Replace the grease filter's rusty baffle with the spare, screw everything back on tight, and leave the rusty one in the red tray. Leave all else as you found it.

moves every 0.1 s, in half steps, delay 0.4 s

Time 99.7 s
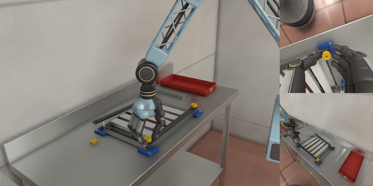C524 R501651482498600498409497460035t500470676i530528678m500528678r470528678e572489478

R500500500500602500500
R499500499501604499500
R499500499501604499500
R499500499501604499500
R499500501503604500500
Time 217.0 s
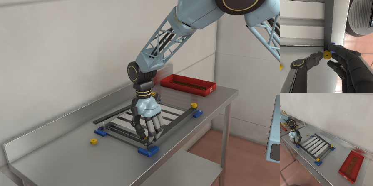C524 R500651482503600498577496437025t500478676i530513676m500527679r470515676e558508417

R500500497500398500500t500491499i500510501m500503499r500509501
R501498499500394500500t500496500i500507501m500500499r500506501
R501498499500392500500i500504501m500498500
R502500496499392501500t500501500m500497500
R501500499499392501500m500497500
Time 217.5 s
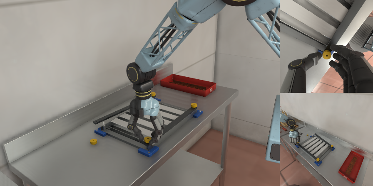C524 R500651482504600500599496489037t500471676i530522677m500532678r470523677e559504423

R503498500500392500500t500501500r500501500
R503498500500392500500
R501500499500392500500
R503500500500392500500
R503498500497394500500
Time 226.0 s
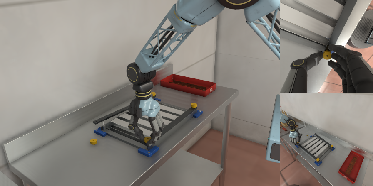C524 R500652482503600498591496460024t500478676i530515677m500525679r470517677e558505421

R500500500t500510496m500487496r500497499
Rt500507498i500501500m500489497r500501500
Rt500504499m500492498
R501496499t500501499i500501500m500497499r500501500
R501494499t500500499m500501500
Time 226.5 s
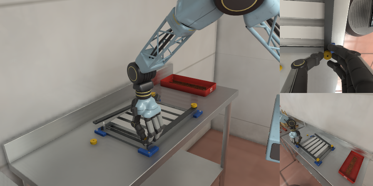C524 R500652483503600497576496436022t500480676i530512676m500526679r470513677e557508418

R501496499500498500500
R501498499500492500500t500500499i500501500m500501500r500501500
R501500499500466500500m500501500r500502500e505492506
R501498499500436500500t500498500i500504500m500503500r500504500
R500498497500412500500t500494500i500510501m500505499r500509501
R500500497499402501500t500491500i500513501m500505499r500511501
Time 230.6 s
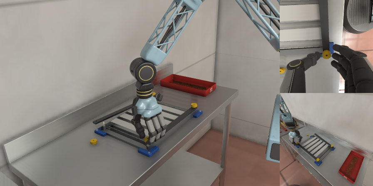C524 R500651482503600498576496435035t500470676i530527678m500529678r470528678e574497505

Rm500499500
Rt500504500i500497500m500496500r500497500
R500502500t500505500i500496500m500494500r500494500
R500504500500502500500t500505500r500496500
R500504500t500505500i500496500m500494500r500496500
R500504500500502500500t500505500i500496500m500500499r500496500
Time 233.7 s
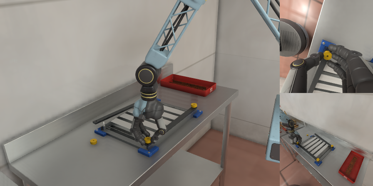C524 R502652481497600501410496544022t500480675i530514676m500526679r470515676e569489462

R497500500501604499500t500510497m500484496r500499500
R497500500501590499500
R497502500500572500500
R500502500500542500500
R500502500500516500500
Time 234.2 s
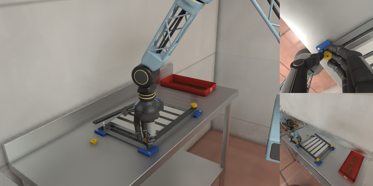C524 R501652481499600503482497598022t500480674i530514676m500526679r470515676e566492448

hold
Rt500510496i500499500m500483495r500499500
R501500499500500500500t500513495i500498499m500482494r500498499
R501502499500508500500t500517493i500496498m500479493r500496498
R500502500500518500500t500518493i500496499
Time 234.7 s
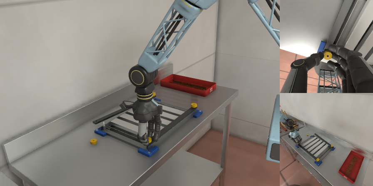C524 R500652481501600504534496594022t500481675i530514676m500526679r470514676e564495440

R500502500499536499500m500478493r500497499
R499502501499552499500i500498500
R500502503500562500500
R500500503500564500500
R500502503500564500500
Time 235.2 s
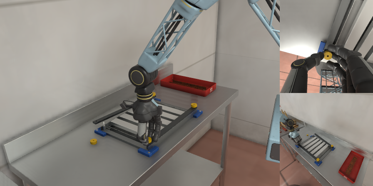C524 R500652481501600504540496591021t500481675i530511674m500526679r470511674e564495438

R500502503500564500500
R500500503500564500500
R501500504500564500500
R501502504500564500500e490520471
R501502504500562500500
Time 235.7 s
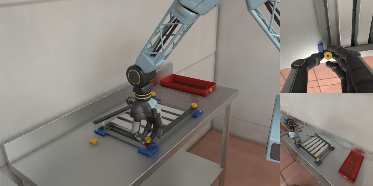C524 R500652481503600502580496560021t500482675i530509675m500526679r470509674e561499432

R500500500500500500500
hold
Ri500499499m500475491r500499500
hold
hold
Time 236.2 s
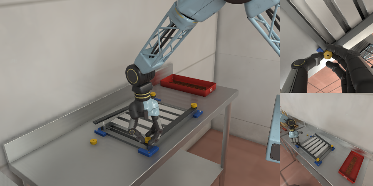C524 R499652481504600500600496509022t500481675i530509674m500527680r470509674e559503425

Rm500476492
R500498506t500508497m500488497
R500496506t500499500m500499500
R500494506i500501500m500501500r500501500
R500492506500496500500i500502500r500502500
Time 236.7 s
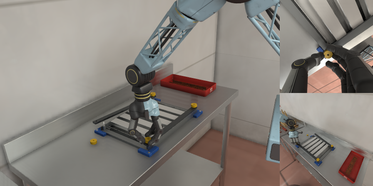C524 R500652480504600500598496518021t500482675i530508674m500527680r470509674e560502426

R495478510500484500500t500500499m500500499
R488464516501468501500t500499499i500503500m500501499r500503500
R468462534500450503500t500495500i500507501m500504499r500507501
R449472554499436501500t500490501i500514503m500506499r500514503
R430486575500424500500i500514503m500503499r500514503
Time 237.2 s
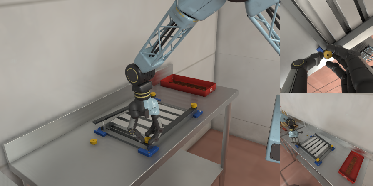C524 R499651481504600500598496520026t500480676i530509674m500529680r470510674e560502426

R423494585499416501500i500511503m500499499r500511503
R417498587499410501500i500506502m500497500r500506502
R415500591497410503500t500498500i500504501m500496500r500504501
R414500593497408503500
R414500593497406503500
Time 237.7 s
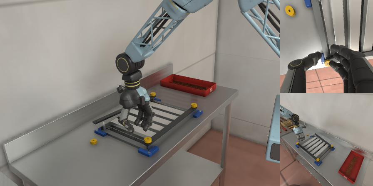C524 R488644494503600502574496567038t500472676i530523676m500533679r470523677e558500437

R412500594498406504500
R412502591497410503500m500499500
R421502583499416501500
R432506574499426501500
R447508555500442503500
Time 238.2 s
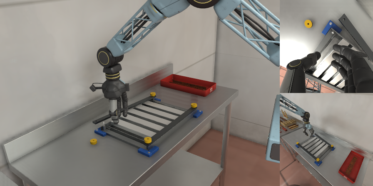C524 R466644517501600501501499600036t500470676i530528678m500529678r470528678e547509462

R462512542500458503500
R477510523499474501500
R488508511499488501500
R494506505501496501500
R497506503501498501500
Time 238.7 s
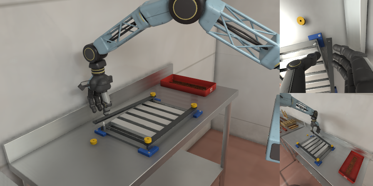C524 R448645536500600500440500580035t500470676i530528678m500529678r470528678e539524484

R497508503
R498510504
R499510501
hold
R500502500
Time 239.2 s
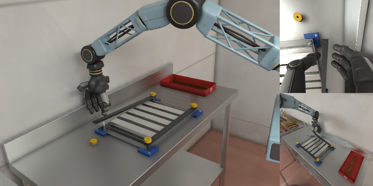C524 R445647539500600500433500574035t500470676i530528678m500529678r470528678e537529488

hold
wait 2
R502512493e495504491
R503526489499498499500e492510491
R504534489
R502532496
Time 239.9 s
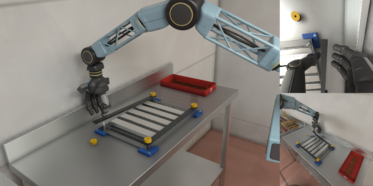C524 R445649539500600500433500574035t500470676i530528678m500529678r470528678e537530488

R501524499
R501518499
hold
R501504501
R500500500
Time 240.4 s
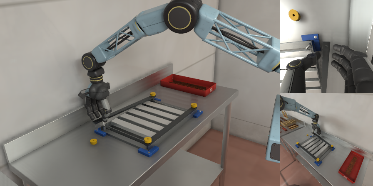C524 R446655537501600500432501574035t500470676i530528678m500529678r470528678e535533487

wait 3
Rt500503500i500497500m500496500r500497500
Rt500505500i500496500m500494500r500495500
Ri500496500
Rt500505500i500496500m500494500r500495500
Rt500505500i500496500m500494500r500495500
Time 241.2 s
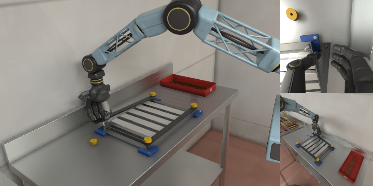C524 R446657537500600500432501574035t500470676i530528678m500529678r470528678e535534487

Ri500496500m500494500r500495500
Rt500499500i500496500m500499499r500495500
Rt500499500i500496500m500500499r500499500
Ri500496501r500501500
Ri500499500
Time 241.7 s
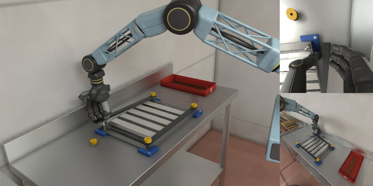C524 R446657537500600500432501574022t500475676i530523678m500521678r470522678e535534487

Rt500515495i500494498m500493498r500491498
Rt500529487i500486494m500485495r500483494
Rt500538480i500480491m500479492r500478491
hold
Ri500480492m500480492
hold
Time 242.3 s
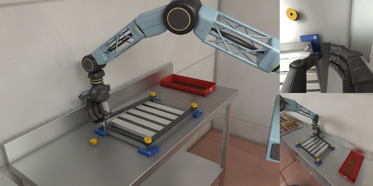C524 R446657537500600500433501574019t500476676i530519678m500519678r470519678e535534487

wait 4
R500494500500500503500
R501488499501500507500
R503482497502498509500
R507478493499498508500
R515480487498494507500
R525478480498490507500
R534482469498486504500
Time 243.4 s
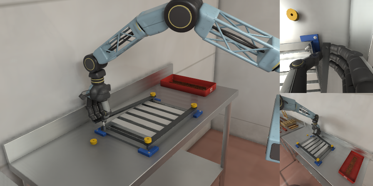C524 R446656537497600500432498574017t500478675i530518678m500518677r470518678e536532487

R537486467498484504500
R533492474499486501500
R524496482497490500500
R513498491499494499500
R506496495
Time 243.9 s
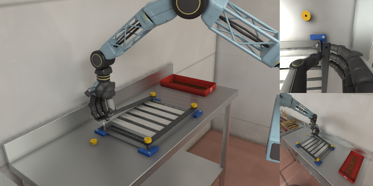C524 R451651532492600499427494568017t500478675i530518678m500519677r470519678e542521486

hold
Rt500535482i500479491r500479491
hold
hold
hold
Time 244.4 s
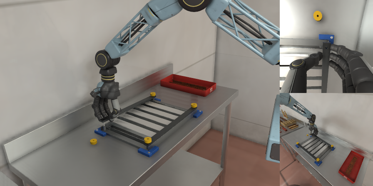C524 R456651528491600498422494563017t500478675i530519678m500519677r470518678e546516485

hold
R499500499
R499504499501500499500
R499508499503500497500
R500510497
R499510499503500497500
R499510499
R499510499503500497500
R500510497503500497500
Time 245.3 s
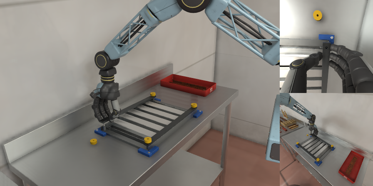C524 R456652528492600499422495563017t500478675i530518678m500518677r470518678e545517484

R500510497503500497500
R500510500503500497500
R500508500
hold
hold
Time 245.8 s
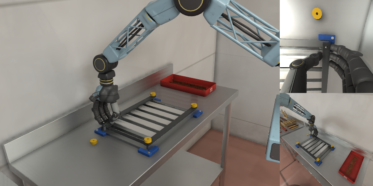C524 R455655528494600501422495563017t500478675i530518678m500518677r470518678e543519483

hold
hold
hold
R500498500t500518493i500489496m500489496r500489496
R500496500t500501500i500499500m500499500r500499500
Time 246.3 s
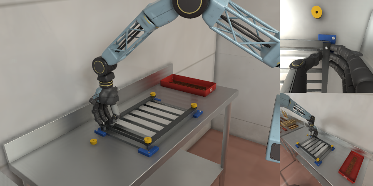C524 R455657528496600503422495563017t500478675i530518678m500518677r470518678e542520482

Rt500499500i500501500m500501500r500501500
R500490500
R500474500t500500499i500501500m500501500r500501500
R500456500500494500500i500501500m500501500
R499456496500470500500t500496500i500505500m500505500r500505500
R495466491500440500500t500491501i500510500m500510500r500510500
R490476480500416500500t500488501i500512500m500512500r500513500
